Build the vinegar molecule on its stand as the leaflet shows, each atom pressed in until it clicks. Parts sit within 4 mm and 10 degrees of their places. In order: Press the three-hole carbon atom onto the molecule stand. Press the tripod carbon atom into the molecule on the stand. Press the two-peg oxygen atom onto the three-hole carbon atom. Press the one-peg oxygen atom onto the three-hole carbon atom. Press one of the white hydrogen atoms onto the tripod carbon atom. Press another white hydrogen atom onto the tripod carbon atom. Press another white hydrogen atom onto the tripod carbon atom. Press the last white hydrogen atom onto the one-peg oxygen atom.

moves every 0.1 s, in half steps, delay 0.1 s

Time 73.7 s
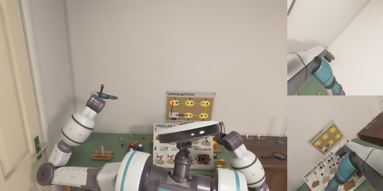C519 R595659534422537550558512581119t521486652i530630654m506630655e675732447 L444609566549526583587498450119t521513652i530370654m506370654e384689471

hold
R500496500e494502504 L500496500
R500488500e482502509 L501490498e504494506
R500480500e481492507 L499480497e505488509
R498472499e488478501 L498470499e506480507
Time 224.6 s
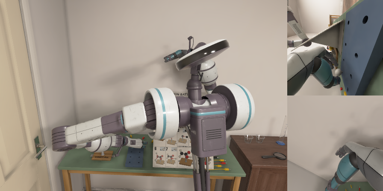C519 R546554617407538501506512599119t521486652i530630654m506630655e641635598 L499718592523555581403514518038t521471653i534413654m509413654e407636473

L500508504
L501504502
hold
Lt500499500i500501500m500502500
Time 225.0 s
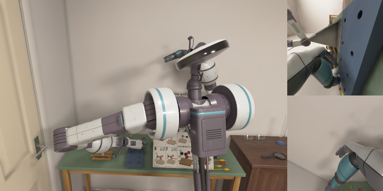C519 R546554617407538501506512599119t521486652i530630654m506630655e641635598 L499720592523555581403514518038t521471653i534413654m509413654e407637473

Lt500496500i500504500m500505500
hold
Li500504500m500505500
Lt500497500i500504500m500505500
Li500504500m500505500
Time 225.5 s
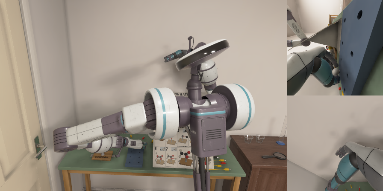C519 R546554617407538501506512599119t521486652i530630654m506630655e641635598 L499720592523555581403514518029t522468653i534417654m509418654e407637473

Lt500497500i500504500m500505500
Lt500497500i500504500m500505500
Lt500497500i500504500m500505500
Lt500501500i500505500m500501500
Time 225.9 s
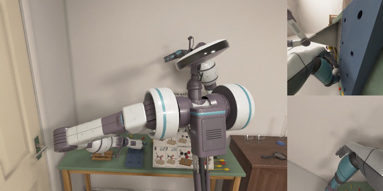C519 R546554617407538501506512599119t521486652i530630654m506630655e641635598 L499720592523555581403514518021t522465653i534422655m509424655e407637473

Li500505500
Lt500497500i500501500m500502499
Lt500492499i499501499m500504499
hold
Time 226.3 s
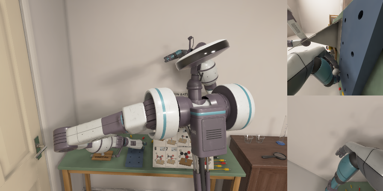C519 R546554617407538501506512599119t521486652i530630654m506630655e642635598 L499720592523555581403514518021t522466653i534424655m509425655e407637473

Li500503499m500504499
hold
Lt500496499i500503499
Lt500495499
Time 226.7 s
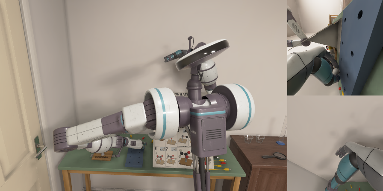C519 R546554617407538501506512599119t521486652i530630654m506630655e641635598 L499720592523555581403514518019t522464653i534424655m509426655e407637473

hold
Lt501491498i499504499m499505498
L500496500t502482495i499508498m499509496
L500490500t503473491i498513496m499514494
L501480502t503475492i498512496m499512494
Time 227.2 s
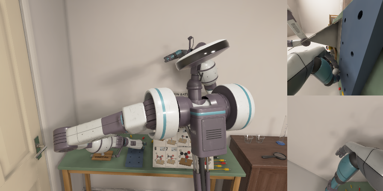C519 R546554617407538501506512599119t521486652i530630654m506630655e641636598 L499720592523555581403514518018t522464653i534424654m509426655e407637473

L501474502499502503500i498512496m499513495
L500468500494504506500
L496464498492506510500
L495468496491506513500t502475492i498513496m499513494
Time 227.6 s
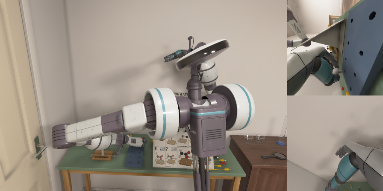C519 R546554617407538501506512599119t521486652i530630654m506630655e641635598 L499713592522557579403511519016t522463653i534424655m509427655e404628476

L495474496488508515500t503471490i497515495m499515493
L492476495486508516500t503466487i497517493m499517491e491434537
L488476493486508519500e492434531
L485478488485510521500e495438529
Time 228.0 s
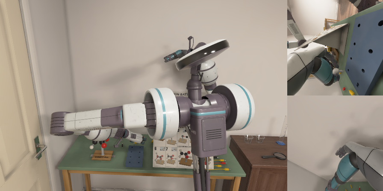C519 R546554617407538501506512599119t521486652i530630654m506630655e641635598 L498708591520564574403503523015t522462653i534424655m508428655e403617481

L482478488484512522500i497517494m499516492e496446524
L479478485481512526500e498448523
L475480480479512530500e501448528
L473480480479514530500e503446531
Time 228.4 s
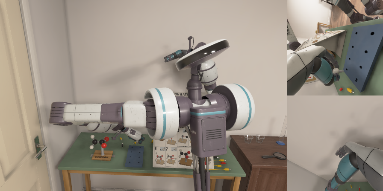C519 R546554617407538501506512599119t521486652i530630654m506630655e642636598 L494704588514574566406490532015t522462653i535425654m508428655e402605486

L470486479477514531500e504454533
L470488479477514531500e506460534
L470490479477514531500
L472492478479514530500
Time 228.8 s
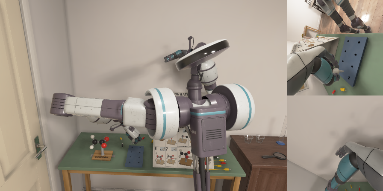C519 R546554617407538501506512599119t521486652i530630654m506630655e641636599 L486701582500585552415473545015t522461653i535425655m508428655e403594493

L472492478479512530500
L472494478477512531500
L472496478477514531500e514490541
L473500480478514528500e513500539
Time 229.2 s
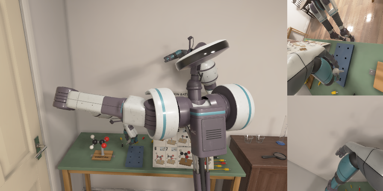C519 R546554617407538501506512599119t521486652i530630654m506630655e641635599 L479700577487590541425464556015t522461653i535425655m508428655e404590499

L472500478478514528500
L472502478477514531500
L471498481480514532500
L470502479479514530500e517510541
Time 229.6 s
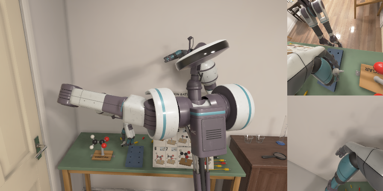C519 R546554617407538501506512599119t521486652i530630654m506630655e641635599 L472699572471591530441458569015t522461653i535425655m508428655e408588507

L471502481479512530500e520518542
L469504482479512530500
L469502485479514530500
L470506483480512527500e518516539
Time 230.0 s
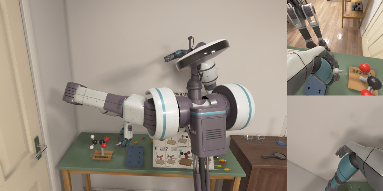C519 R546553617407538501506512599119t521486652i530630654m506630655e642635598 L464699568454586522458457580015t522461653i535425655m508428655e411589515

L471502488484510522500e510528522
L474502488488508518500t503468488i496518493e506520513
L478500492491506513500
L485502495
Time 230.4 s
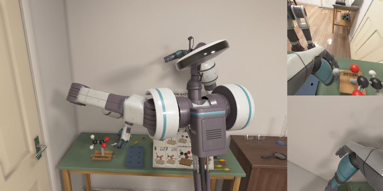C519 R546554617407538501506512599119t521486652i530630654m506630655e641636598 L457700565441579516471461587015t522462653i535425654m508428655e414592520

L492504495t501475492i497514495m500513494
Lt501478493i497513496m500512495
hold
L500500500
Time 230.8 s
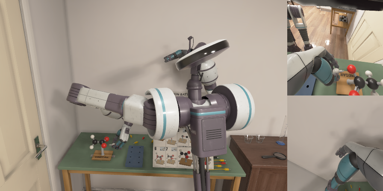C519 R546554617407538501506512599119t521486652i530630654m506630655e641635598 L454700564439578515473462588016t522462653i534425655m509427655e414592520

hold
hold
L497498499501496497500
L494498499501492494500
L490498499502488492500
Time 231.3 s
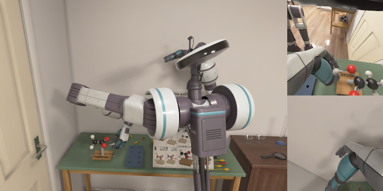C519 R546554617407538501506512599119t521486652i530630654m506630655e641635598 L454700564440578515472462588016t522462653i534425655m509427655e414592519

L487498499502488492500
L489498498501492494500
L493500497
L497500499
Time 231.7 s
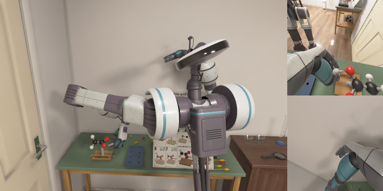C519 R546554617407538501506512599119t521486652i530630654m506630655e641635598 L452699563443581511463463585016t522462653i534425655m509427655e411592515

hold
hold
hold
hold
L497500499
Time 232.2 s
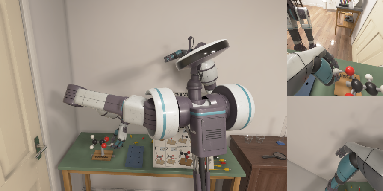C519 R546554617407538501506512599119t521486652i530630654m506630655e641635598 L452699563443581511463463585016t522462653i534425655m509427655e411592514

hold
L493498500
L490498499
L491500497
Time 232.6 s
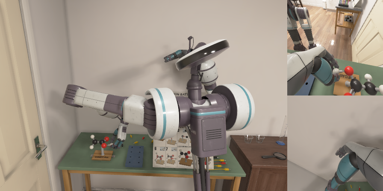C519 R546554617407538501506512599119t521486652i530630654m506630655e641635598 L451699563443581511463463585016t522462653i534425655m509427655e411592514

L493500497
Li497513495m500512494
L498500501
hold
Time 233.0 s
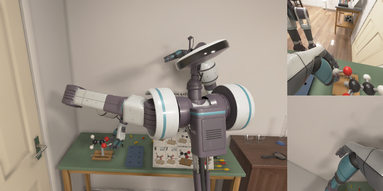C519 R546554617407538501506512599119t521486652i530630654m506630655e641635598 L449699563443581511463463585016t522462653i534425655m509427655e410592512

hold
hold
L497500499
L494500499
L489502498
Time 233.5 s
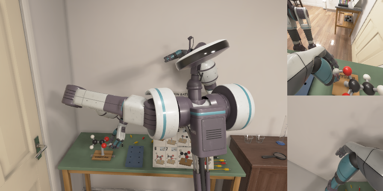C519 R546554617407538501506512599119t521486652i530630654m506630655e641635598 L449699563443581511463463585016t523463653i534424655m510428655e410592512

L486504500
L483504499499500503500t501474491i497515494m499513493
L483506499t502471490i497517494m498515493
L483506499t504467487m498517492
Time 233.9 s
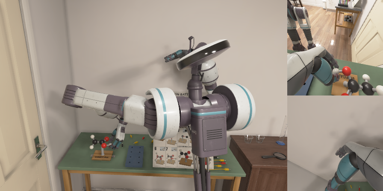C519 R547554617407537501506512599119t521486652i530630654m506630655e642635598 L448699563443581511463463585016t521462653i534424654m509427654e410592511

L486504500
L494502502
L501500502t504468488
L506500501500500500500
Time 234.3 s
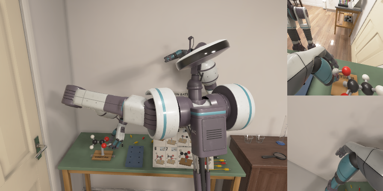C519 R546554617407538501506512599119t521486652i530630654m506630655e641635598 L448699563442581511463463585015t521461652i534424655m508427654e410592512

L508500502e504494509
Lt503473491i498514495m500514494
Lt502474491m500513494
Lt502470489i497516494m500515493
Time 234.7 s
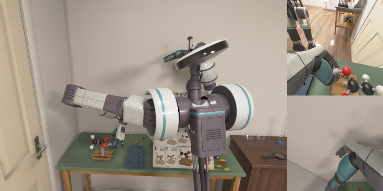C519 R546554617407538501506512599119t521486652i530630654m506630655e641636599 L449699563442581510463463585015t522462653i534424655m508427655e410592513

Lt502467487i496517494m499516492
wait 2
Lt501483495i499509497m500508496
L503498501t501500500i501500500m501500500
Lt500501500m501499500
Li500499500
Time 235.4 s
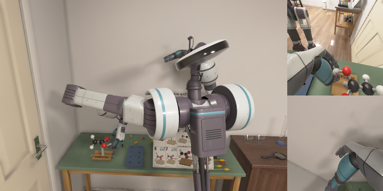C519 R546554617407538501506512599119t521486652i530630654m506630655e641636598 L449699563442581510463463585018t523463653i535424655m509426655e410592513

L500500500t500500499i499499500m500499500
Li499499500
Lt500504500i499495500m500495500
Lt499507500i499493499m500489499
hold
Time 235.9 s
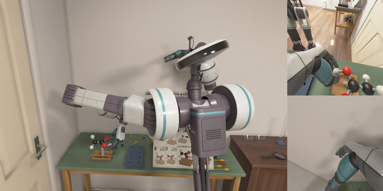C519 R546554617407538501506512599119t521486652i530630654m506630655e641635599 L449699563443581511463463585024t522466653i534420655m509423655e410592512

Lt499502501i500498500m500495500
Lt500500501i500498500m500498500
L503496501t500503500i500496500m500496500
L510492501t500505500i500494500m500494500
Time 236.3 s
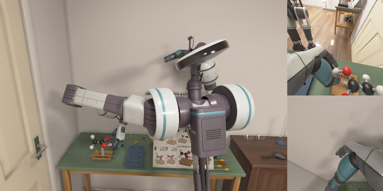C519 R546554617407538501506512599119t521486652i530630654m506630655e641635599 L449699563442581511463463585035t522470654i534415654m509415654e410592512

L516486499
L521480499t500502500
L529474500502498499500
L540470503504496495500t500501500i500499500
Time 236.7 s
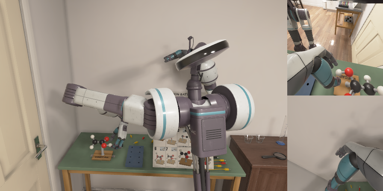C519 R546554617407538501506512599119t521486652i530630654m506630655e641636599 L453695562443581511463462585045t521475653i534410654m509409655e410591513

L549464506506494491500t500505500i500496500m500496500
L555458512511490488500t500508500i500492500m500493500
L562452519515486483500e497480492
L567446526518484479500e499478491
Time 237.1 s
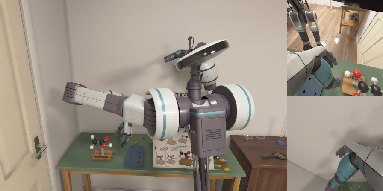C519 R546554617407538501506512599119t521486652i530630654m506630655e641636599 L464687564448584513455460580055t521480653i534404655m509404655e411588513

L569444529518484476500e497482488
L566446532518482476500e494486487
L559454529518484479500e496490491
L550458525517488482500
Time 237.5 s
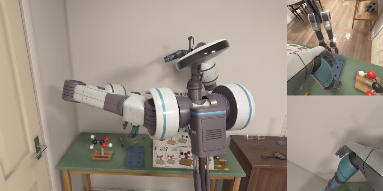C519 R546554617407538501506513599119t521486652i530630654m506630655e642636598 L480675570460590519439458568060t521482653i534402654m509402655e410584512

L536468519512492485500
L524484511507494488500
L512492507
hold
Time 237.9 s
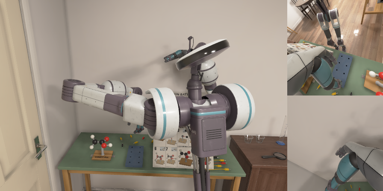C519 R546554617407538501506512599119t521486652i530630654m506630655e642636598 L487669574467591523431460561060t521482653i534402654m509402655e410583511

hold
hold
hold
hold
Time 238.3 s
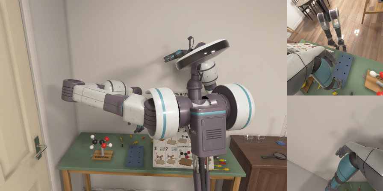C519 R546554617407538501506512599119t521486652i530630654m506630655e642635598 L487669574467591524431460561060t521482653i534402654m509402655e410583510

hold
hold
hold
hold
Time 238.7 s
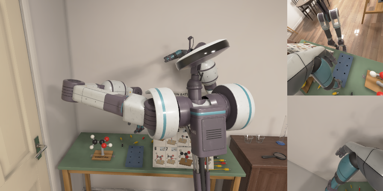C519 R546554617407538501506512599119t521486652i530630654m506630655e642635598 L487669574467591524431460561060t521482653i534402654m509402655e410583510

done
